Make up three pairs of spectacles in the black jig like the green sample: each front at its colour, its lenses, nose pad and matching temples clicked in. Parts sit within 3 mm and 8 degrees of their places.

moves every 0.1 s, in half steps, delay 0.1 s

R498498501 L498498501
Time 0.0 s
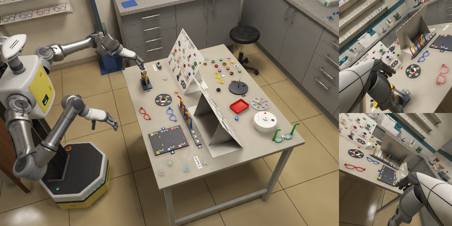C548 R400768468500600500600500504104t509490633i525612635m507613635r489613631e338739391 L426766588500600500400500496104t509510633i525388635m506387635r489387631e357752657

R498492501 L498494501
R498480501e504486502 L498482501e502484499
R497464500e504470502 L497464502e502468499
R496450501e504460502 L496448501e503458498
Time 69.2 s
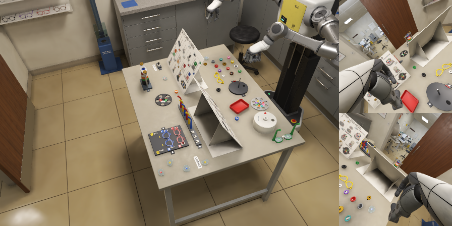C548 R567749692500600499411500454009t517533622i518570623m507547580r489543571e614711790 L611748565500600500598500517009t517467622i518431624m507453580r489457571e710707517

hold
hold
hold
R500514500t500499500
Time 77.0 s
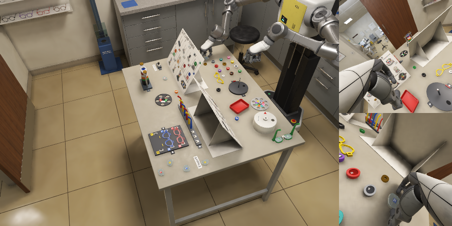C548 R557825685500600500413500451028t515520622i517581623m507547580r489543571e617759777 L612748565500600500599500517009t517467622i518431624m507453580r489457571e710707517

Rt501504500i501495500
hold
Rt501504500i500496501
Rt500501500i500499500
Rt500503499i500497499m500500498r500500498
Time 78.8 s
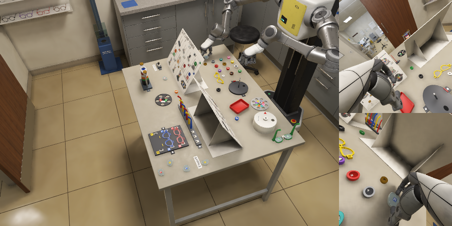C548 R557823685500600500413500451020t516525622i517575623m507548570r489545563e616757778 L607757571500600500598500519012t516469622i518429624m507453580r489457571e701715518

R507428503t500503499i501497499m500500502 L460578561
R511412505500502500500e483444515 L460578561498496501500
R515400507 L460576561501496502500
R516394508 L462576560501496502500e438564545
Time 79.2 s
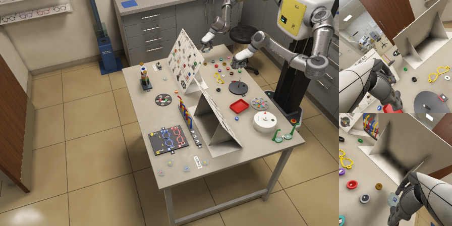C548 R558807686500600500413500452020t516525622i518575623m507548573r489545565e614749781 L597775585501600500598500522012t516469622i518429624m507453580r489457571e685730524

R517392510t500504500i500496499 L461578558e442564549
R519392509500502500500t500504500 L461578558498496501500e444562553
R520390510t500505500i501495499m500500499r500500499 L459578559e446562559
R519390509t500505499m500500498 L461576558500496503500e454554556
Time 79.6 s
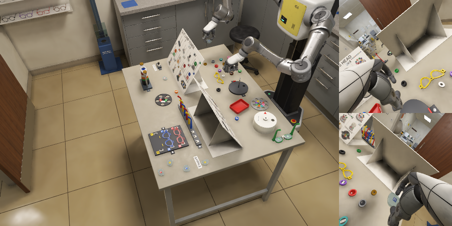C548 R561787688499600499412499452020t515525622i517574623m507548573r489545565e613736785 L589789596501600500597499524012t516469622i518429624m507453580r489457571e673743534

R519390509500502497500t500505499i501495499r500501498 L466576549e466554552
R520390508t500505499m500500498 L474574539501498502500e477552546
R520392508t500505499 L486560522e491540531
R517400507 L496540508e499524516
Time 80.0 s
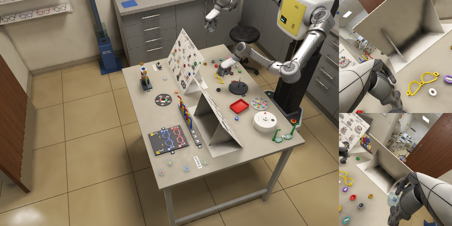C548 R565763690500600499412500453020t516525622i518574624m507548571r489546563e613721788 L581807607501600500597499526012t516469622i518429624m507453580r489457571e665754545

R515422504 L502520499
R511448502
R506474501500502500500t500505499
Rt500503499i500497499m500500501
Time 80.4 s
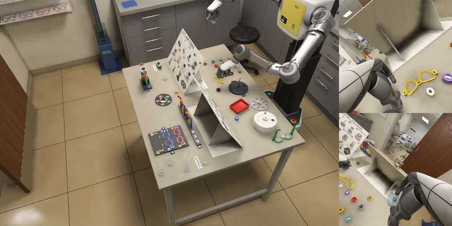C548 R567749691500600499412500453020t516525622i518574624m507548570r489546563e613711789 L580811607500600500597500526012t516469622i518429624m507453580r489457571e665757547

Rt500503499m500500502r500499501
Rt500503499r500499502
Rt500503500m500500502
hold
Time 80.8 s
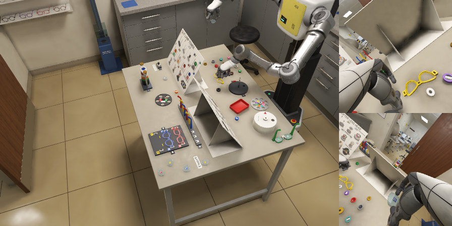C548 R567748691500600499411500454020t515525622i517574624m507548572r489545563e613711789 L580811608500600500597500526012t516469622i518429624m507453580r489457571e665757547

hold
hold
hold
R503498498 L502498496
hold
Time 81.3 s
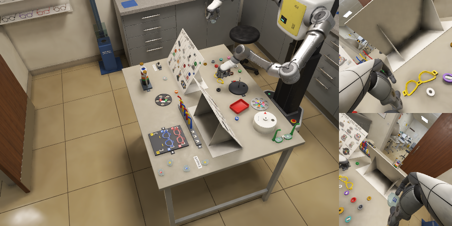C548 R567748691500600499411500454020t515525623i517574624m507548573r489545564e613711789 L580811607500600500597500526012t516469622i518429624m507453580r489457571e665757547

hold
R503498498
hold
L503502500
L503514500
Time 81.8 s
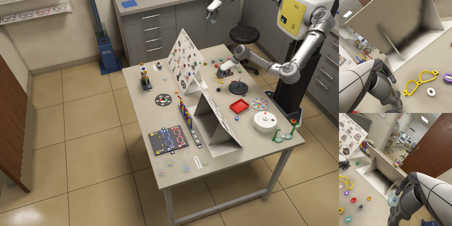C548 R567749691500600499411500454020t515525623i517574624m507548573r489545564e613711789 L580811607500600500597500526012t516469622i518429624m507453580r489457571e665757547

L504528499
L504542499
Rt500504499r500500501 L504550499
L504548499
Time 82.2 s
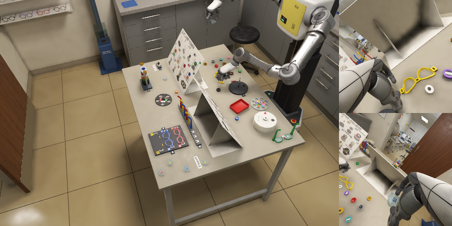C548 R567748691500600499411500454020t515525623i517574624m507548573r489545564e613711789 L580818607500600500597500526012t516469622i518429624m507453580r489457571e666760548

L503536498
L503526498e502510506
L502516499e499504506
L502506499e500502503
